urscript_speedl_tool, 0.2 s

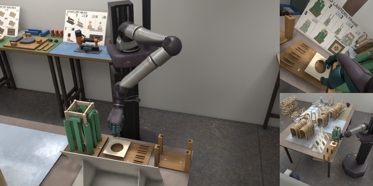R -135 994 1129, 0 100 0, -28 0 -96, 33, tips 15 23 124, 24 71 125, 6 71 125, -10 40 66, -22 39 60. Base. Camera 1086, -1 55 83, 100 2 0

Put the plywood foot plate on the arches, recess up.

speedl(in_tool([-0.001, -0.002, 0.087, 0.01, -0.01, -0.01]), a=5)
rq_move(165)
set_thumb([0.000, 0.000, 0.000])
set_index([0.000, 0.000, 0.000])
set_middle([0.000, 0.000, 0.000])
set_ring([0.000, 0.000, 0.000])
set_little([0.000, 0.000, 0.000])
set_base([0.000, 0.000, 0.00])
